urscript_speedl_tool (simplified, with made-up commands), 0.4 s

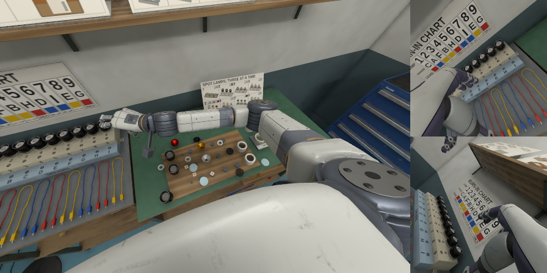R -323 416 322, -60 75 28, -78 -62 0, 96, tips 15 -12 123, 23 106 124, 6 106 125, -10 40 66, -21 39 60. L -571 345 88, 0 100 0, 37 0 -93, 96, tips 15 12 123, 21 -106 124, 4 -106 125, -13 -107 122, -28 -104 102. Base. Head -22 55. Camera 745, 0 82 57, 100 0 0

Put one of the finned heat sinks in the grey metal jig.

right: speedl(in_tool([-0.037, -0.269, 0.071, 0.89, 0.11, 0.96]), a=5)
right: rq_move(0)
right: set_thumb([0.000, 0.000, 0.000])
right: set_index([0.000, 0.000, 0.000])
right: set_middle([0.000, 0.000, 0.000])
right: set_ring([0.000, 0.000, 0.000])
right: set_little([0.000, 0.000, 0.000])
left: speedl(in_tool([0.000, 0.000, 0.000, 0.00, 0.00, 0.00]), a=5)
left: rq_move(0)
left: set_thumb([0.000, 0.000, 0.000])
left: set_index([0.000, 0.000, 0.000])
left: set_middle([0.000, 0.000, 0.000])
left: set_ring([0.000, 0.000, 0.000])
left: set_little([0.000, 0.000, 0.000])
set_base([0.000, 0.000, 0.000])
set_head([0.00, 0.00])
